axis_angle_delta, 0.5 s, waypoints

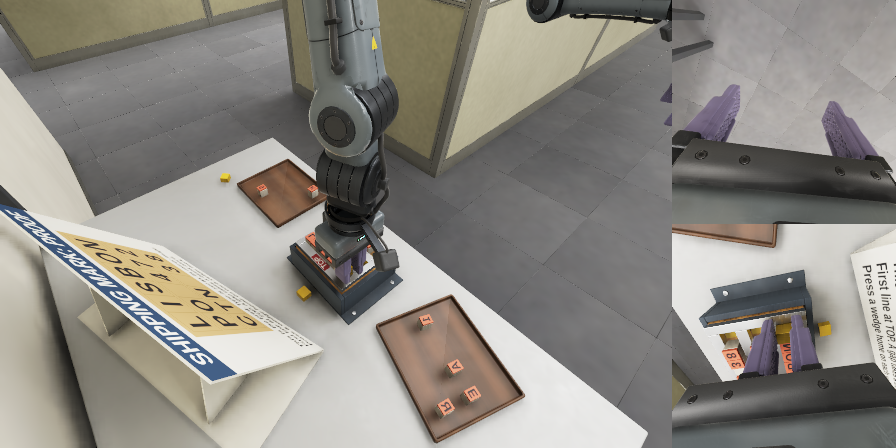R 113 -636 97, 0 0 -100, -35 -94 0, 19. L 532 -57 217, 0 0 -100, 0 100 0, 94. Camera 257 -915 561, -34 57 -74, 87 50 -2

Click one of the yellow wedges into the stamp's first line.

right position: -0.1 -0.1 -0.2; gripper: 0.0
left position: 0.0 0.0 0.0
